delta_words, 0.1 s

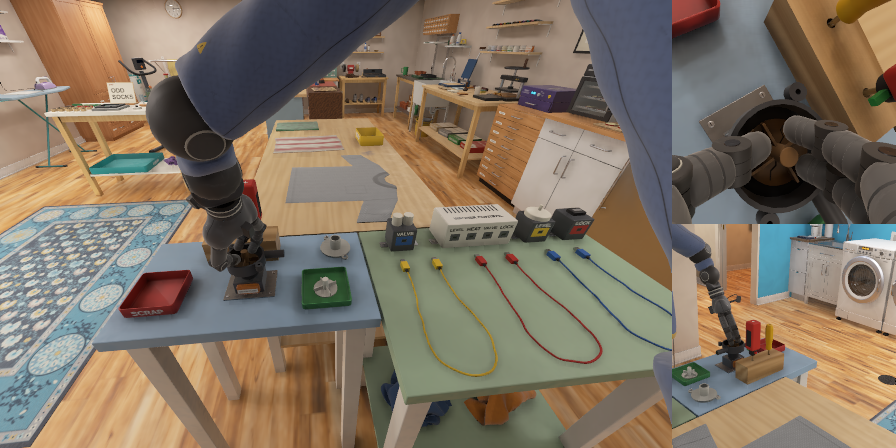R -216 387 469, -15 89 42, 47 -31 83, 13, tips 0 -21 176, 15 9 178, -15 20 178. Base. Camera 500, 0 56 83, 100 0 0

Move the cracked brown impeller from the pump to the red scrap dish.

R right 0 close 13t500518493i500488494m500485495 B500500500
